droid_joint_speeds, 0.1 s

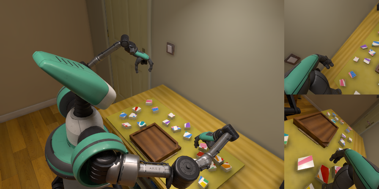R joints 78 28 -70 50 108 -85 -84, 579 -146 79, 0 0 -100, -21 98 0, 67, tips 15 6 124, 24 87 126, 6 89 125, -10 40 66, -22 39 60. L joints 88 76 -48 106 86 -89 18, 472 353 355, -1 -1 -100, -99 16 0, 67, tips 15 -6 124, 24 -87 125, 6 -89 125, -10 -40 66, -22 -39 60. Torso joints 284. Base. Camera -35 -703 947, 35 76 -55, 90 -43 -2

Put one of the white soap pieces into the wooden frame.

[0.01, -0.03, 0.00, -0.05, 0.00, -0.01, -0.02, 0.38, 0.000, 0.023, -0.002, 0.000, -0.012, 0.001, 0.000, -0.039, 0.000, 0.000, 0.000, 0.000, 0.000, 0.000, 0.000, -0.58, 0.17, -0.20, -0.21, 0.15, 0.80, -0.71, 0.39, 0.000, -0.023, -0.002, 0.000, 0.012, -0.002, 0.000, -0.011, 0.000, 0.000, 0.000, 0.000, 0.000, 0.000, 0.000, 0.000, 0.000, 0.000, 0.00]
